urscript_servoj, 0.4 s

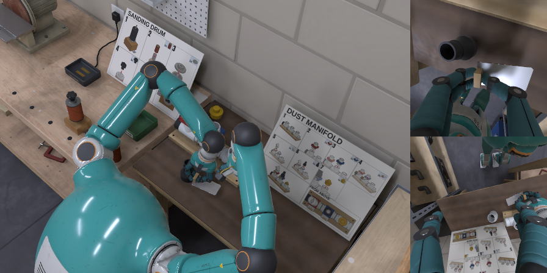R joints 9 142 65 99 -34 107 149, 318 -193 338, 0 0 -100, 0 100 0, 126, tips 0 -75 146, 12 74 147, -12 74 147. L joints 143 46 -96 114 -59 84 24, 365 49 83, -10 21 -97, 41 -88 -23, 6, tips 0 12 144, 12 -11 146, -12 -11 146. Torso joints 386. Base. Camera -270 -711 1478, 43 49 -76, 78 -62 4
servoj([0.1610, 2.4737, 1.1286, 1.7350, -0.5847, 1.8677, 2.5992]) # right
rq_move(0) # right
set_thumb([0.000, -0.075, 0.146]) # right
set_index([0.012, 0.074, 0.147]) # right
set_middle([-0.012, 0.074, 0.147]) # right
servoj([2.4931, 0.8021, -1.6839, 1.9851, -1.0379, 1.4628, 0.4175]) # left
rq_move(244) # left
set_thumb([0.000, 0.012, 0.144]) # left
set_index([0.012, -0.011, 0.146]) # left
set_middle([-0.012, -0.011, 0.146]) # left
set_torso([0.386])
set_base([0.000, 0.000, 0.0000])

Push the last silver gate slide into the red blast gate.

servoj([0.1637, 2.4752, 1.1299, 1.7313, -0.5839, 1.8712, 2.5997]) # right
servoj([2.6124, 1.0962, -1.7429, 2.1149, -0.8588, 1.4767, 0.8195]) # left
rq_move(255) # left
set_thumb([0.000, -0.017, 0.127]) # left
set_index([0.012, 0.011, 0.134]) # left
set_middle([-0.012, 0.013, 0.134]) # left
set_torso([0.385])
